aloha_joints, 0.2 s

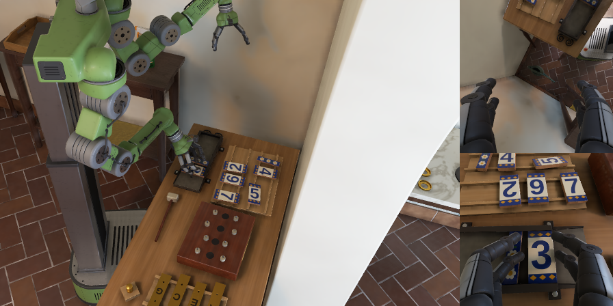R joints -57 -39 62 66 111 102 -41, 382 -11 849, 54 -26 -80, -39 -92 3, 48, tips 18 -32 147, 18 32 147, -18 40 148, -18 -29 146. L joints 33 22 84 13 131 153 94, 547 426 1162, 19 -17 -97, -98 -9 -18, 126, tips 18 74 147, 18 -74 147, -18 -74 147, -18 74 147. Torso joints 775. Base. Camera 268 -1269 2209, 14 69 -71, 99 -11 8
[0.574, 0.388, 1.468, 0.229, 2.292, 2.670, 1.641, 1.00, 0.018, 0.074, 0.147, 0.018, -0.074, 0.147, -0.018, -0.074, 0.147, -0.018, 0.074, 0.147, -0.990, -0.674, 1.083, 1.150, 1.944, 1.784, -0.712, 0.38, 0.018, -0.032, 0.147, 0.018, 0.032, 0.147, -0.018, 0.040, 0.148, -0.018, -0.029, 0.146, 0.775, 0.000, 0.000, 0.000]

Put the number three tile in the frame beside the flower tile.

[0.574, 0.389, 1.468, 0.229, 2.292, 2.671, 1.641, 1.00, 0.018, 0.074, 0.147, 0.018, -0.074, 0.147, -0.018, -0.074, 0.147, -0.018, 0.074, 0.147, -0.987, -0.673, 1.084, 1.147, 1.942, 1.786, -0.716, 0.39, 0.018, -0.032, 0.146, 0.018, 0.033, 0.147, -0.018, 0.040, 0.148, -0.018, -0.034, 0.144, 0.775, 0.000, 0.000, 0.000]
